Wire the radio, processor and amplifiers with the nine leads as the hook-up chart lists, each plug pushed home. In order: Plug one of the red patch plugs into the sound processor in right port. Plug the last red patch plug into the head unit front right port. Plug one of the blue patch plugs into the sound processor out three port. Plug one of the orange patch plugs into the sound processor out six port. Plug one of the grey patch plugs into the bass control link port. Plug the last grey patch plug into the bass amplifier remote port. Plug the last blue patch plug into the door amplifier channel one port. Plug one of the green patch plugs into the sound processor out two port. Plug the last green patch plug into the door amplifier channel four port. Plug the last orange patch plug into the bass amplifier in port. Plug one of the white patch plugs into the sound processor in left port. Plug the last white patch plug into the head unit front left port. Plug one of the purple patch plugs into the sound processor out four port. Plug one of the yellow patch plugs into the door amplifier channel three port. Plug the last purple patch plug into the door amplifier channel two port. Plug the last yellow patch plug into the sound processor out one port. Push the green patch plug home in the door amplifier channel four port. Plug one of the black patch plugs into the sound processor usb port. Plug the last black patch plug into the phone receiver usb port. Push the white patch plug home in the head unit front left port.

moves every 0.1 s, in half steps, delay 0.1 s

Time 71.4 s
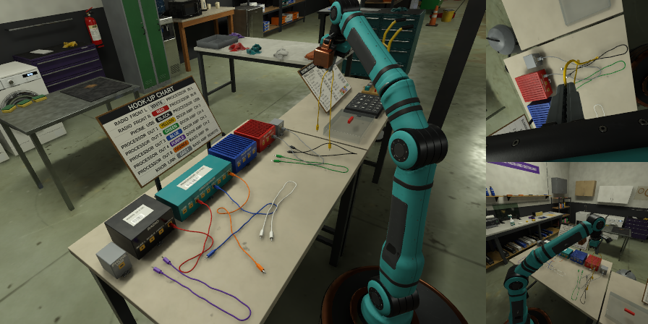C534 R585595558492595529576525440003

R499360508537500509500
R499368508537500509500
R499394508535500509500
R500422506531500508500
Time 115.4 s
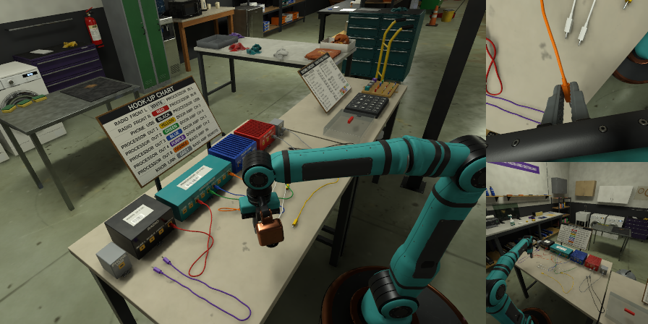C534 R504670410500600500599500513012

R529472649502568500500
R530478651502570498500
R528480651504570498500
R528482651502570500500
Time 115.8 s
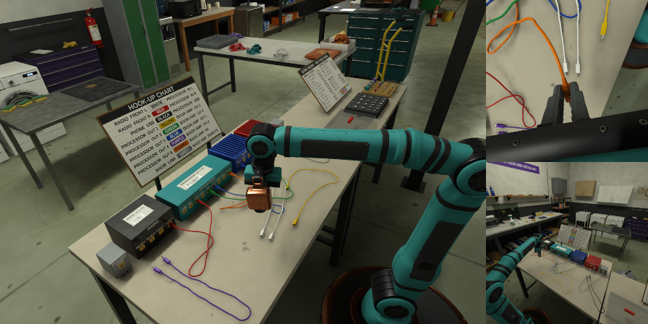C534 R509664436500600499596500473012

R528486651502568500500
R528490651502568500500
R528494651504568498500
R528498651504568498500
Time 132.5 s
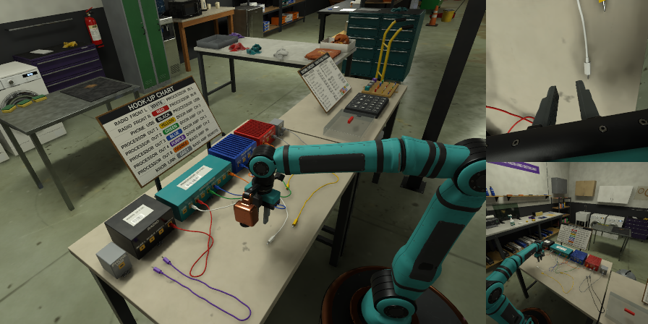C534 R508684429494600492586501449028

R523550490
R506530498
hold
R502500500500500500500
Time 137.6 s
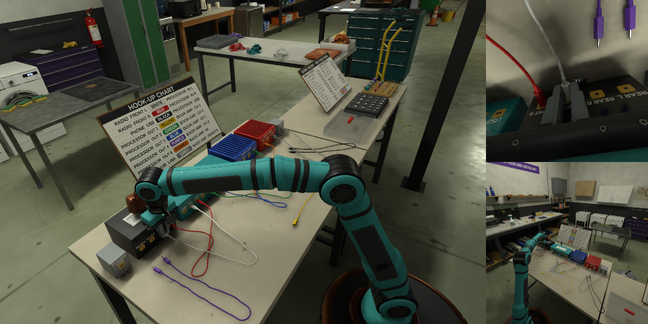C534 R420693427495600504443500418012

hold
R500498502
R504498498
hold
hold
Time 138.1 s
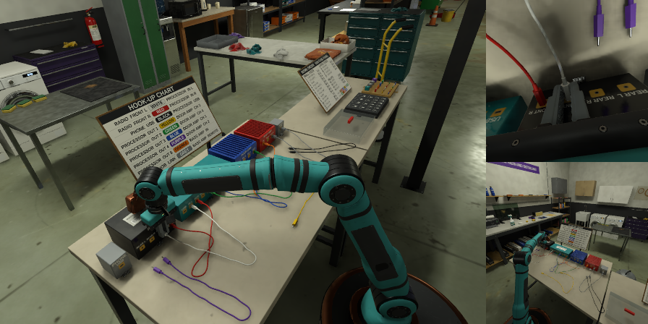C534 R420693427494600504443500418012

hold
R504496500500500500516
hold
hold
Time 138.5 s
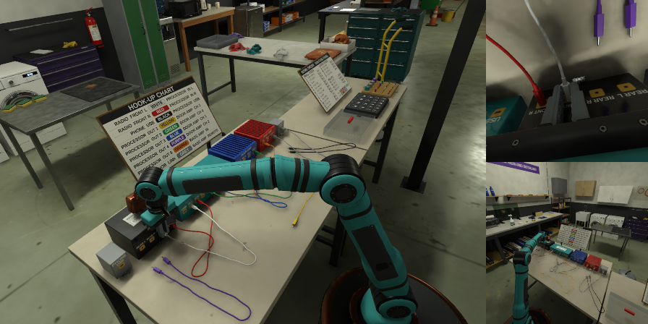C534 R420693427493600505443500418012

hold
R504490500
R506478498
R513458485504502504500
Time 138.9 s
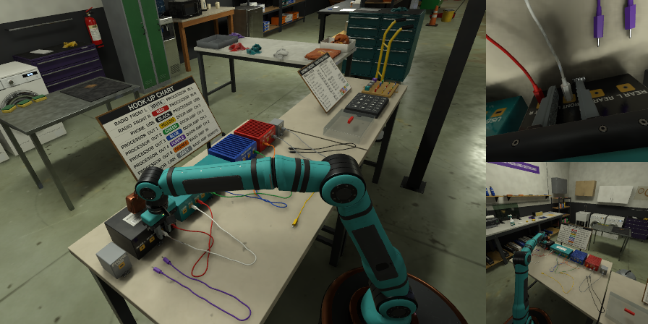C534 R421692427493600505443500418028

R519438463507504511500
R525440432514506521500
R528460404522508530500
R524498398524510532500
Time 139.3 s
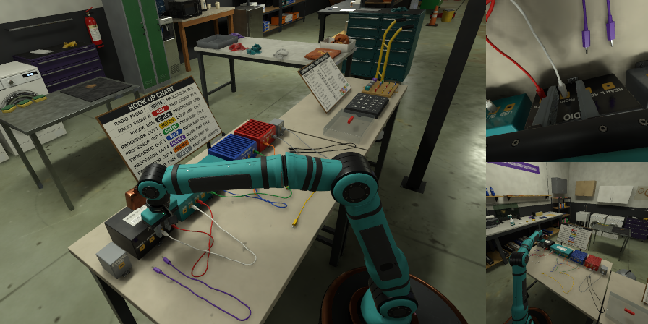C534 R424683420486598510441500420028

R519534411522510528500
R513554441515506519500
R506554470
R505536492
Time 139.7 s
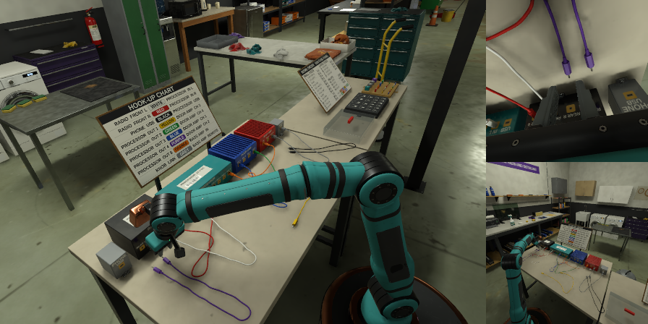C534 R426689405472593524436500423028

hold
hold
hold
hold
R502498500
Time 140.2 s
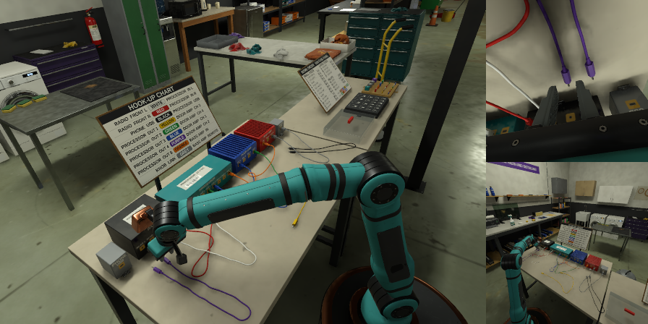C534 R427693404471593524437500423028

R502506500500502500500
R500522500500504500500
R500534502
R500538502500504500500
R502528502500502502500
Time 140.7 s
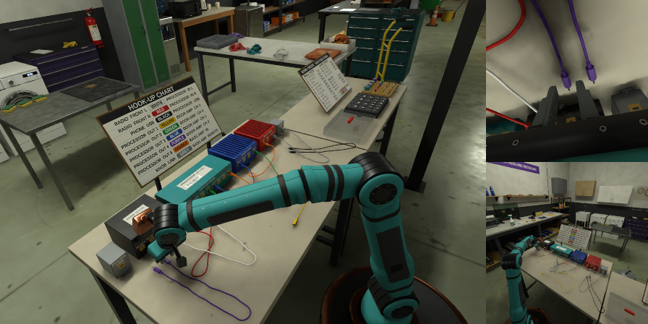C534 R426696404472593524435500424028

R502518500
R504508500500500500472
R502500500500500500500
hold
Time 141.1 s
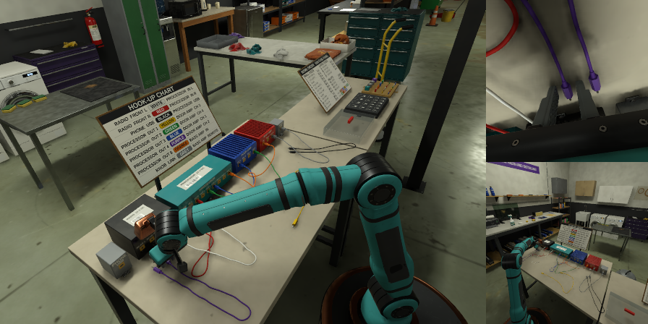C534 R426701404472593525435500424028

hold
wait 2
R504488504
R506472506
R511438513
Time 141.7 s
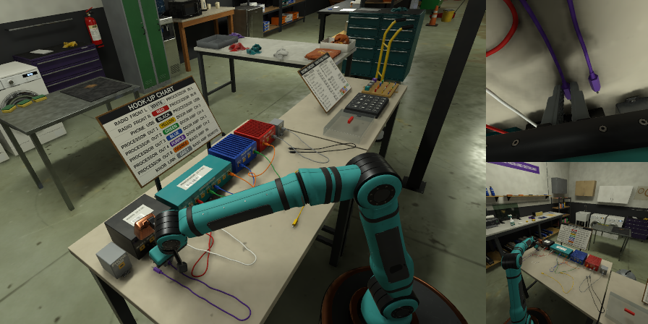C534 R426701404472593525435500424012

R517402519
R523374534
R532362551
R547374572500498500500
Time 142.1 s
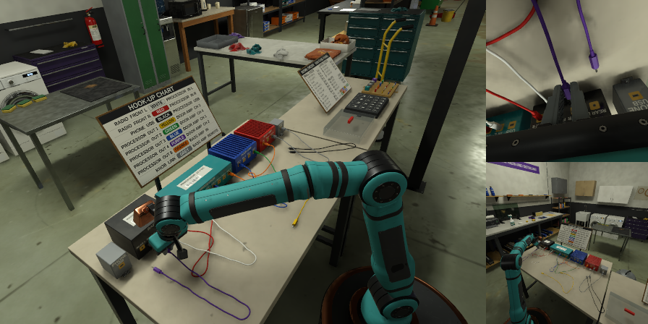C534 R428687407472593524435500424012

R563398595500496500500
R575428614500494500500
R582448627
R586466631500496500500
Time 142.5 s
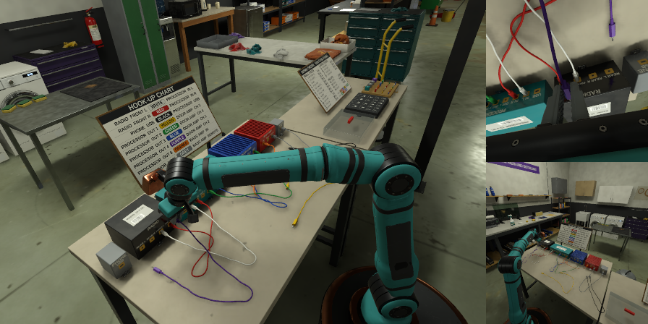C534 R438668423471593524436500423012

R586482631502496500500
R586496633502494500500
R586508633
R586520631500496498500
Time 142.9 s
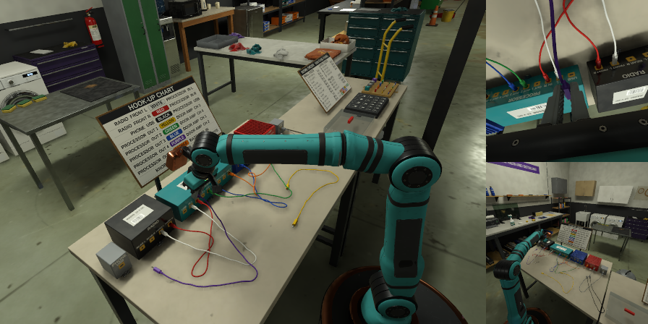C534 R453664446470593523439499421012

R586530629500496498500
R582538627502496500500
R579546624502496500500
R568558612502496500500
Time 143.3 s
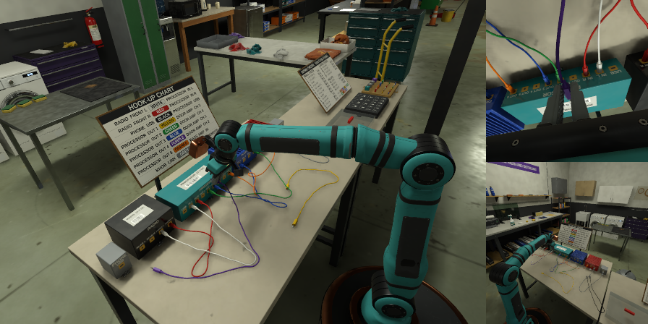C534 R468669469470593521441499419012

R547576592
R521590568
R495596544
R480580529
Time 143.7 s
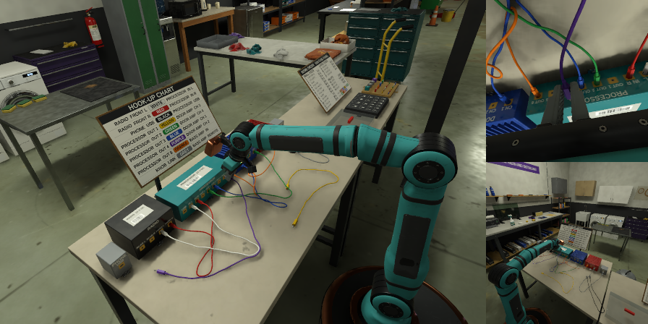C534 R477681487469593521443499418012

R472548520
R477518514
R487502507
hold
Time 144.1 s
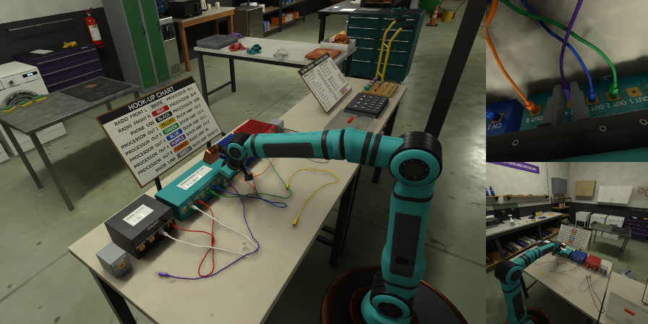C534 R472692492470593521443500418012

hold
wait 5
R498496500
R496496502
R492496503
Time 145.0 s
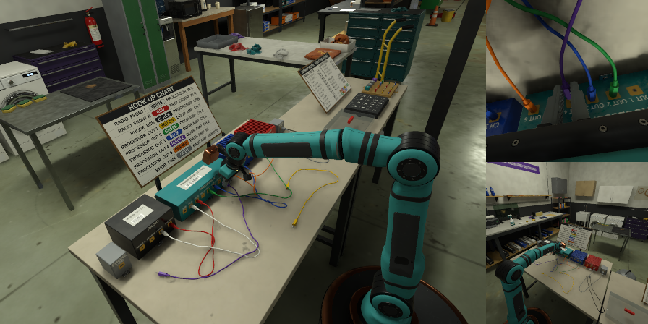C534 R472692492469593522443500418012

R487498507
R479498514
R473498518
R475496516500500500500
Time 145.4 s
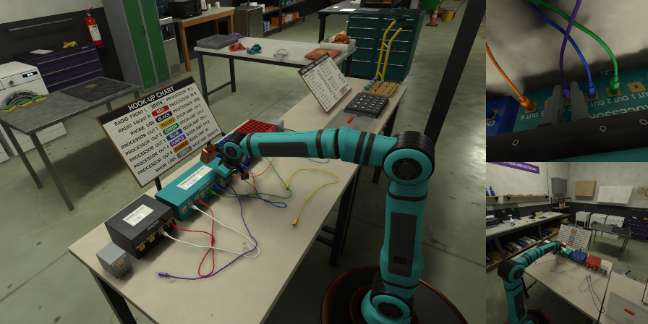C534 R469692494470593521442500418012

hold
hold
hold
R498496500
R502496498
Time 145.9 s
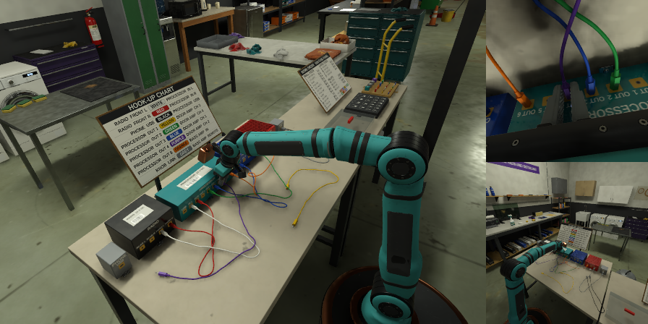C534 R468692495472594521442500418012

R504496496
hold
hold
R502496498500500502516
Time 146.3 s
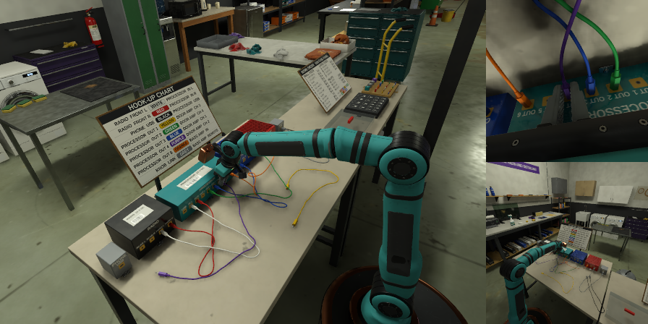C534 R468692495470593521442500418012

hold
hold
R502498498
R502496498
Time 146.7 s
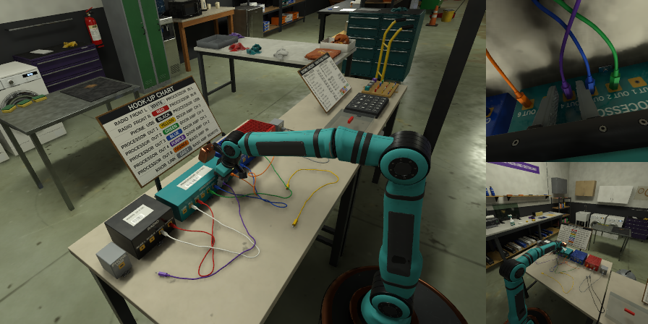C534 R468692495469593521442500418028

R506480496
R515462493500494498500
R541444491498476496500
R569440491497452492497
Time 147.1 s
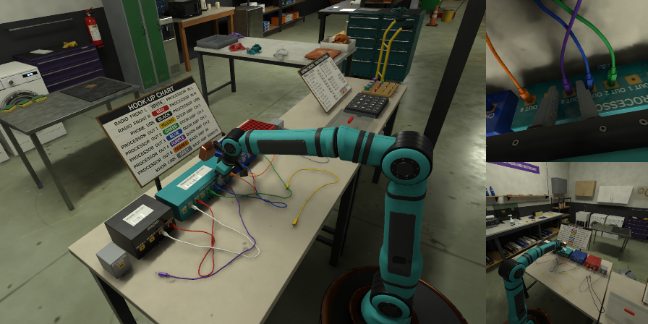C534 R469689494470593521444500417028

R595454495495428488500
R608476498495412484500
R616494501495404482500
R620500503498400480500
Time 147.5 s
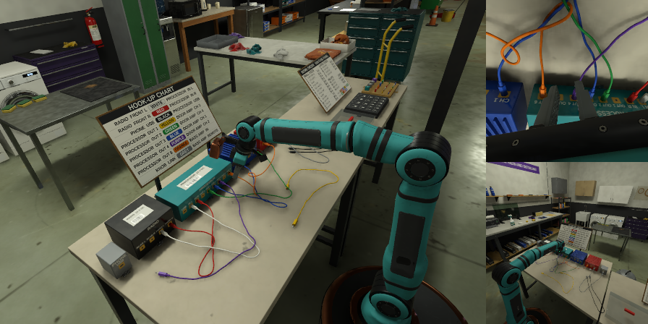C534 R485682493471596505485501401025

R624500506502398480500
R626500508506398480497
R626500508508398481500
R626500510512398481500
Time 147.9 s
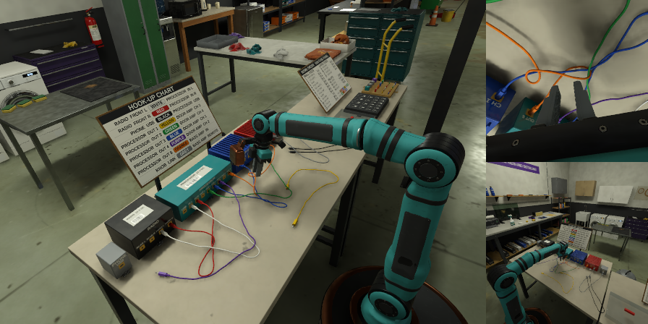C534 R507682495483598493546501411022

R624500510513398483500
R623502514515400485500
R612522511515410489500
R591546511515426491500
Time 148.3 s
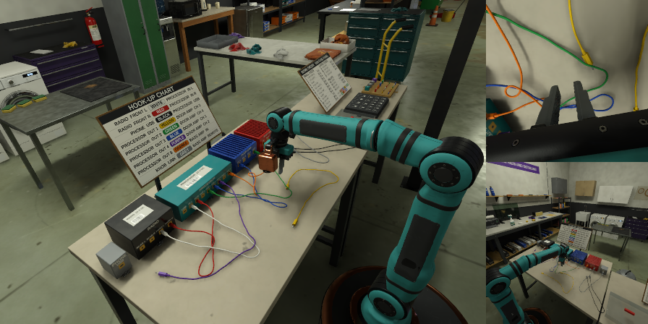C534 R528683497496600495589501455022

R558560507510452495500
R528556502
R510538501
R504518498500500498500
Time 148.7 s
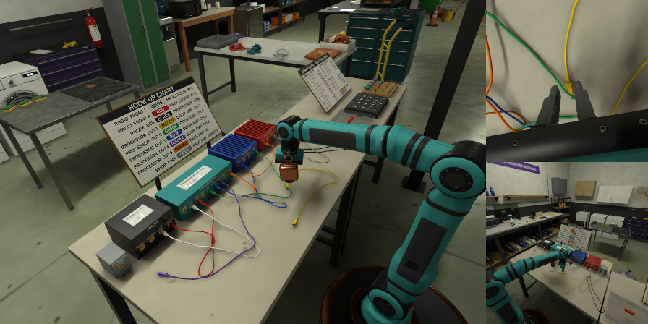C534 R538692498499600500598501481022

hold
hold
hold
R503502512500502500500
R504506524500504500500
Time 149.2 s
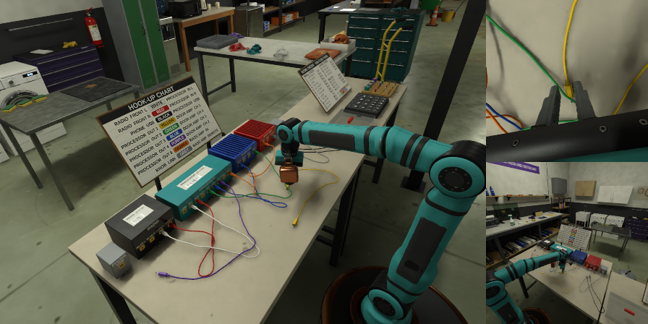C534 R538694498500600500598500481022

R506516529
R504526522
R503532510
R502534502
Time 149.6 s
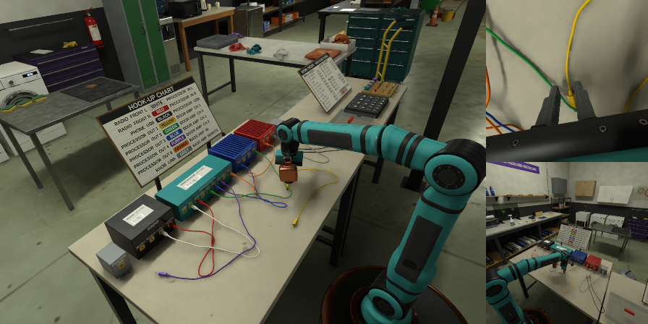C534 R539696503500600500598500479022

R501524492
R499512482
R496502476
R494504469
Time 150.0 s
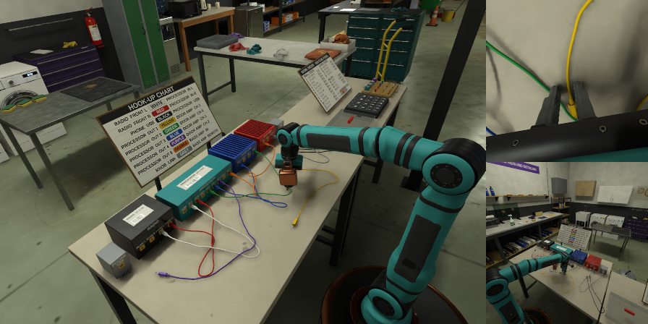C534 R539701502500600500598500479022

R495504467
R497504466
R497504466
R497504468498500498478
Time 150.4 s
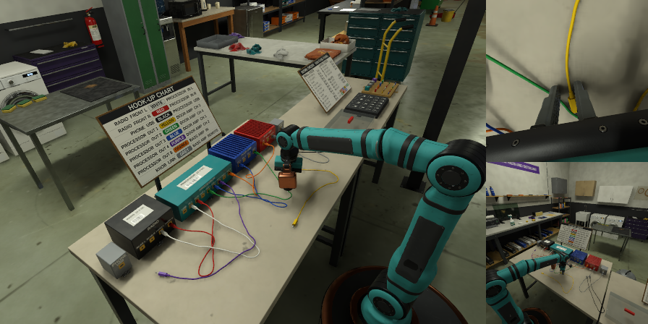C534 R538701498499600501598501479023

R498504474
hold
hold
hold
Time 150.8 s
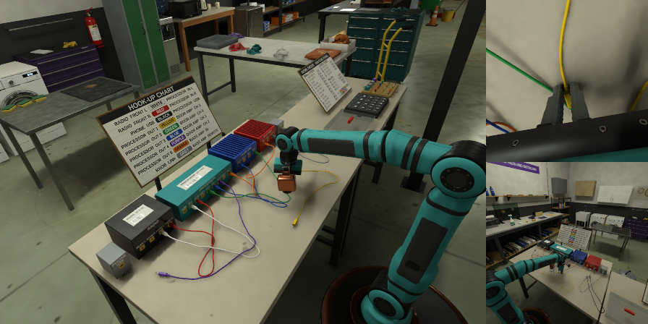C534 R537701495499600501597501478012

hold
R508496507498500500500
R510490523498508500500
R513482541498536500500
R512478551498566500500
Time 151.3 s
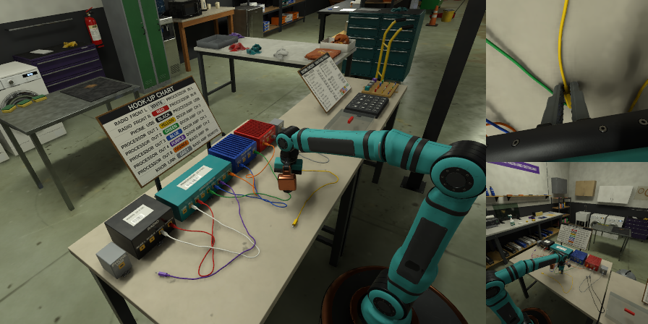C534 R538701496499600500597501477012

R506474553500590500500
R498470550500598500500
R482458557502602498500
R469444566500602500500
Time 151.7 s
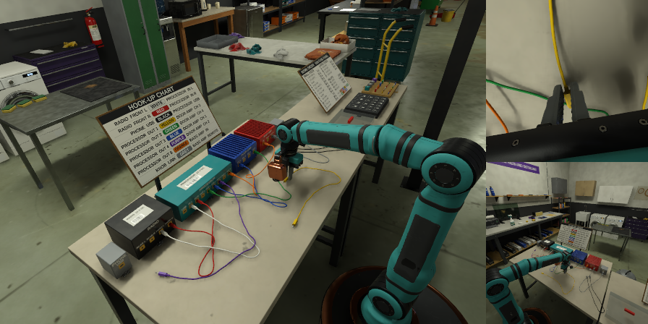C534 R538697505500600500576500435012

R452434576500602500500
R440434580500602500500
R430450579502602500500
R424472572502602500500
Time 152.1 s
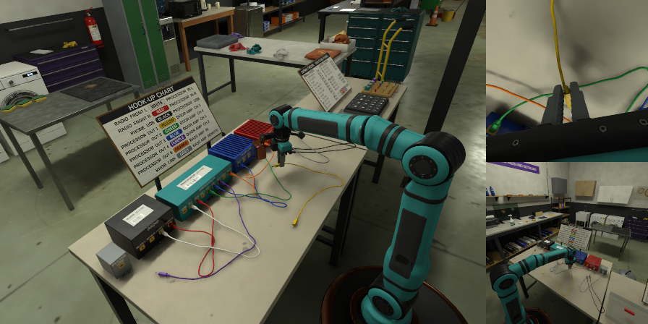C534 R531686518500600499522499402012

R419500566502600500500
R415522560502594500500
R420544554502572500500
R430556545502546500500
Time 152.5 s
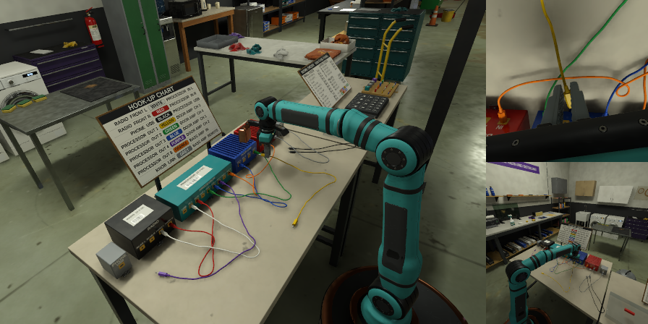C534 R517685531500600499461500408012

R447544534
R462524523500508502500
R479504512
hold
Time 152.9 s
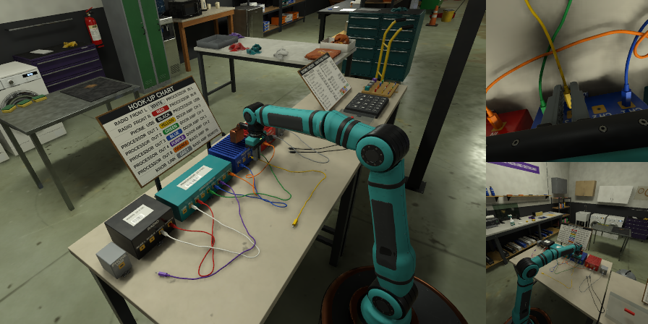C534 R506693538501600499443500418012

R489500507
hold
hold
hold
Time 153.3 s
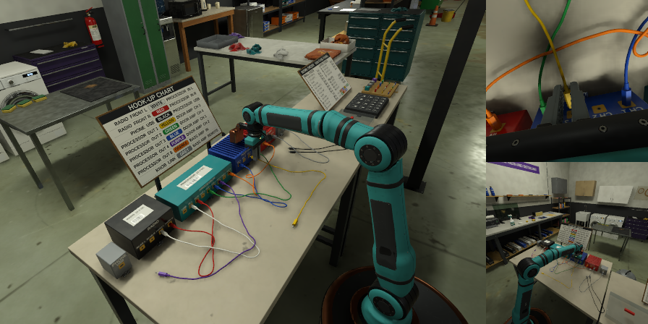C534 R506693538502600498443499418012

R489496507506500504500
R489496507508500507500
R491496507509500511500
R492494505513500517500
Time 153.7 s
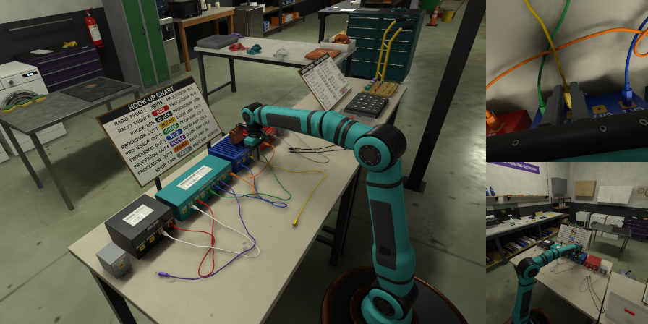C534 R506694538502600498443500418012

R494494506516500521500
R494490506516500523500
R494492504514500521500
R496490502513500517500
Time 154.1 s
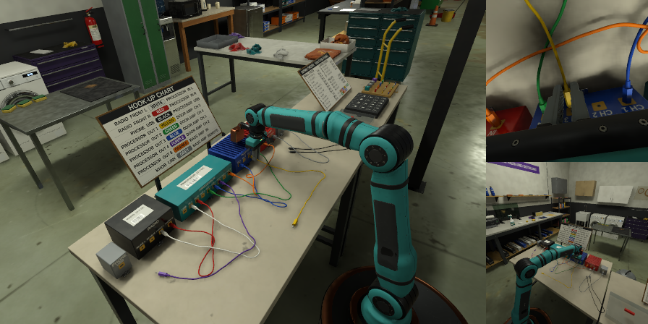C534 R505694539493600505443500418012

R494490504
R485492509
R475494516502498504500
R468496522
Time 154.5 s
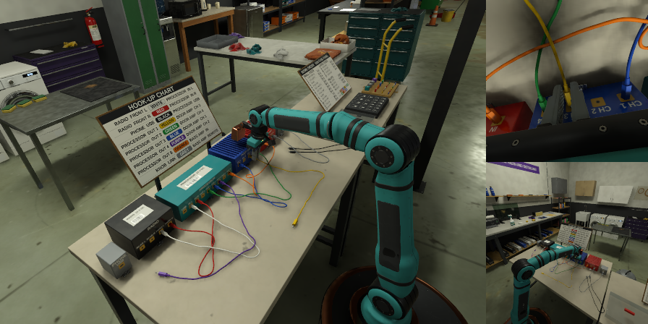C534 R504693540487599510442500418012

R473498518
hold
hold
R492500505
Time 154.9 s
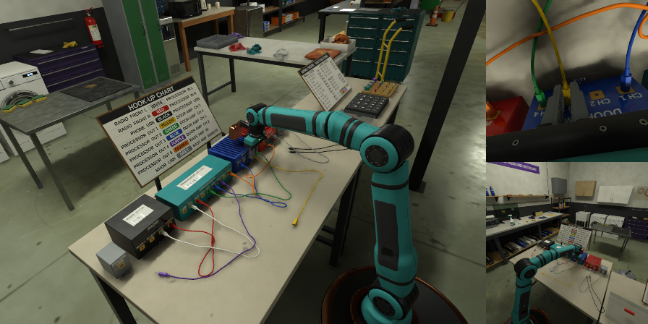C534 R501693542487599508443500418011

R498500502
R500500500
hold
R500498500
hold
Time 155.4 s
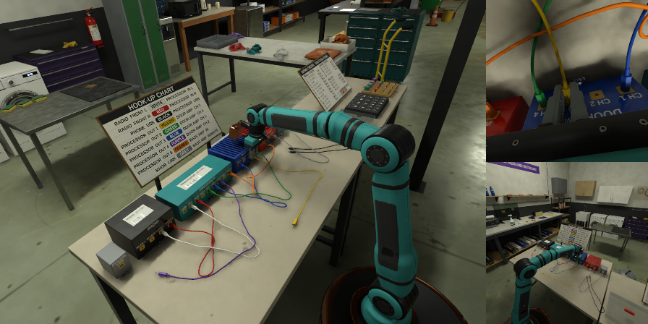C534 R501693542486599509443500418011

hold
R500498500502500502517
hold
hold
hold
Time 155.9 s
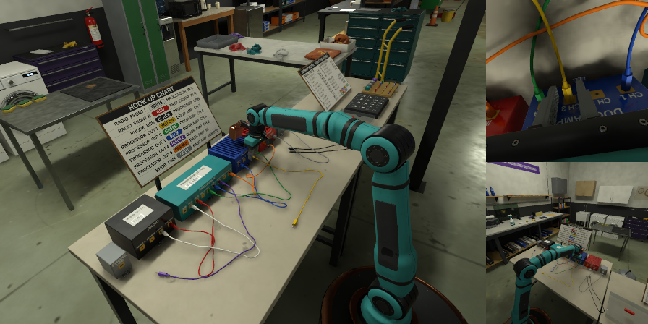C534 R501693542485598510443499418028

R504490494
R506476494
R504458480
R492440453502498500500
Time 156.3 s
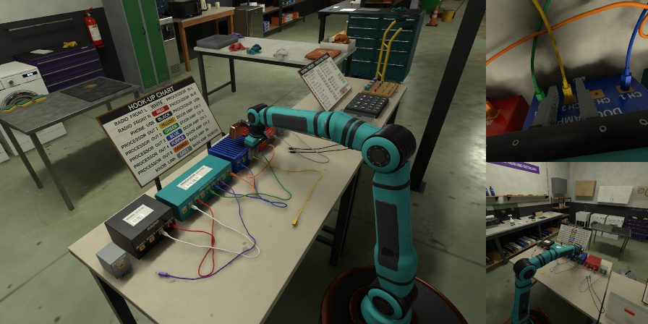C534 R501692542485598510443500418028

R474438420502494502500
R453456388504492504500
R440480373504492504500
R430494364504492504500
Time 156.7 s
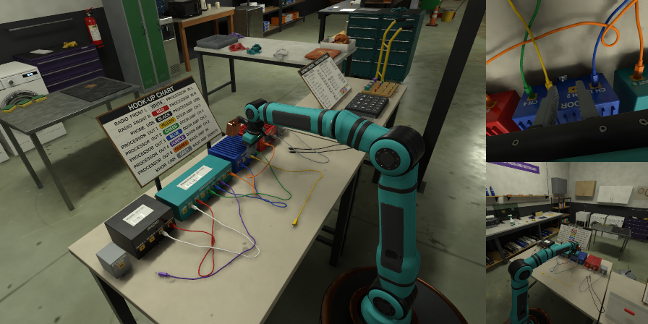C534 R498683530484598511445500416028

R429498362502490504500
R429496362502490506500
R429498362502490506500
R429498362502492506500
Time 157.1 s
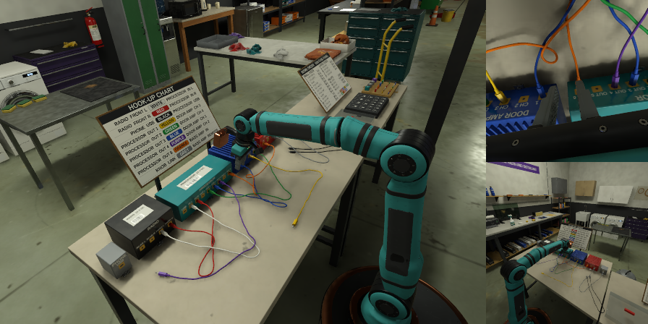C534 R485682506481597512450501413028

R429498362502492506500
R429498362500492506500
R429496362500490506500
R429496362502490506500
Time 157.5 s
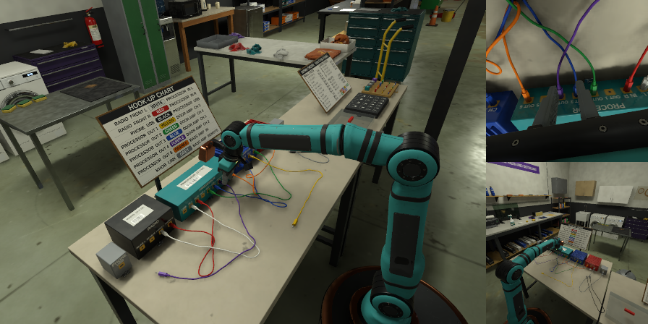C534 R472682482477597513454501411028

R429498362502490506500
R429498362502490506500
R426498364500490506500
R426498364500490506500
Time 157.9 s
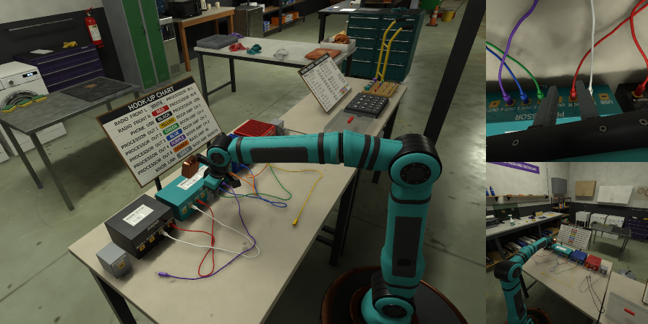C534 R460682458474596512460501409028

R426498364500492506500
R429498362502492506500
R429498362502492506500
R429498362500490506500
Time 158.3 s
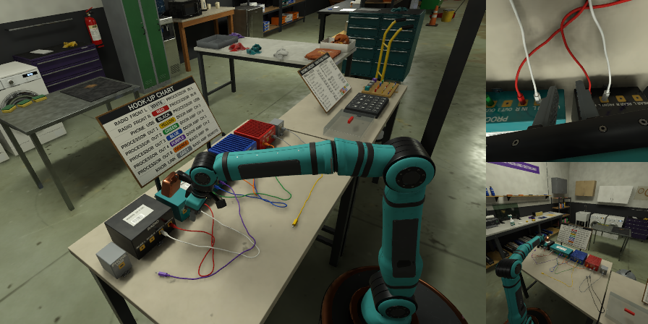C534 R446682434470595512464501407028

R428498364500490506500
R428498364500490506500
R432508372500492506500
R442530391500492504500
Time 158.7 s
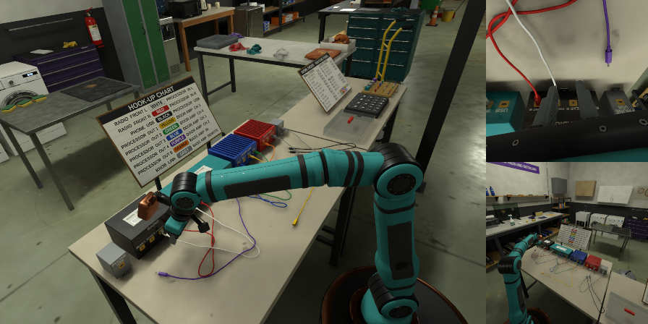C534 R434682409467594511470501405028

R456552420500494504500
R477556456
R491546483
R502524498
